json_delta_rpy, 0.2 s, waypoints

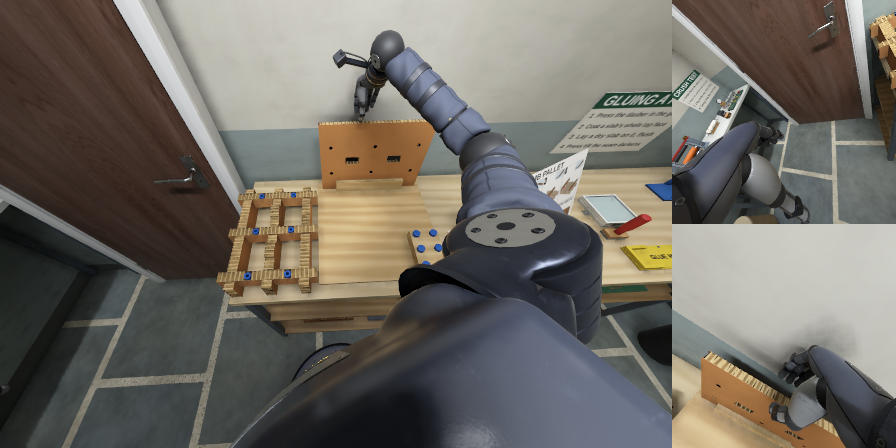R 610 -523 341, 5 7 -100, 83 -56 0, 36, tips 15 21 124, 21 73 125, 4 72 125, -12 73 122, -28 75 109. L 380 420 257, 0 0 -100, -100 0 0, 96, tips 15 12 123, 21 -106 124, 4 -106 125, -13 -107 122, -28 -104 102. Base. Head -38 55. Camera 107 -44 724, 45 -35 -82, -61 -79 0

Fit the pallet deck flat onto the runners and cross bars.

{"right": {"position": {"x": 0.1, "y": 0.0, "z": -17.1}, "grip": 0.37, "thumb": {"thumb_x": 0.1, "thumb_y": 0.0, "thumb_z": 0.0}, "index": {"index_x": 0.0, "index_y": 0.1, "index_z": 0.0}, "middle": {"middle_x": 0.0, "middle_y": 0.1, "middle_z": 0.0}, "ring": {"ring_x": 0.0, "ring_y": -0.1, "ring_z": 0.0}, "little": {"little_x": 0.1, "little_y": -0.2, "little_z": 0.0}}}
